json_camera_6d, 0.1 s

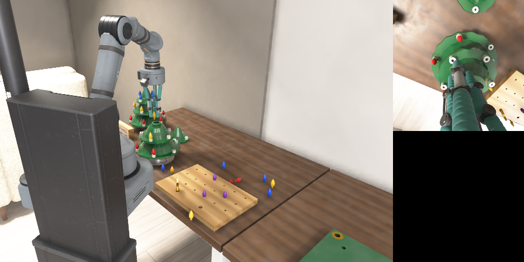R -182 -75 1341, -1 92 40, 89 -18 43, 17. Base. Camera 664, 1 -91 -41
{"arm": {"position": [-0.182, -0.075, 1.341], "rotation": [-0.462, -0.356, 0.812, 0.887, -0.175, 0.428], "gripper": 0.017}, "base": [0.000, 0.000, 0.000]}

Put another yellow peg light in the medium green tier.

{"arm": {"position": [-0.191, -0.059, 1.357], "rotation": [-0.441, -0.368, 0.819, 0.897, -0.168, 0.408], "gripper": 0.013}, "base": [0.000, 0.000, 0.000]}
